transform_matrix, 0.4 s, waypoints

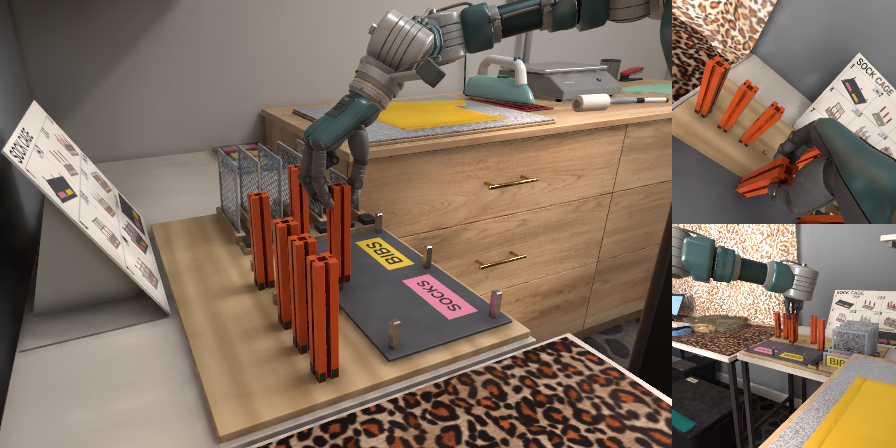R 667 -179 170, 0 0 -100, 100 -10 0, 20, tips 15 28 124, 24 63 126, 6 63 125, -10 43 56, -22 42 51. Base. Camera 1011 380 401, -48 -79 -39, -85 52 -1
matrix: 0.099 0.995 -0.002 0.667 0.995 -0.099 0.000 -0.179 -0.001 -0.002 -1.000 0.170; gripper: 0.020; thumb: 0.015 0.028 0.124; index: 0.024 0.063 0.126; middle: 0.006 0.063 0.125; ring: -0.010 0.043 0.056; little: -0.022 0.042 0.051
base: 0.000 0.000 0.000

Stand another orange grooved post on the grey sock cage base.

matrix: 0.099 0.995 -0.001 0.668 0.995 -0.099 -0.001 -0.180 -0.001 -0.001 -1.000 0.160; gripper: 0.005; thumb: 0.017 0.046 0.118; index: 0.022 0.052 0.122; middle: 0.005 0.054 0.122
